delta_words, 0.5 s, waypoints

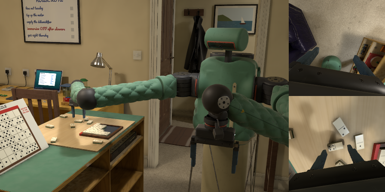R -441 598 1989, 1 100 0, 97 -1 -22, 66. L 214 410 855, 0 100 0, -93 0 36, 110. Base. Camera 652, 0 22 98, 100 -1 0

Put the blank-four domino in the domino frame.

R left 5 down 7 away 2 tipaway 0 L right 1 down 1 near 1 tipaway 0 B500500500
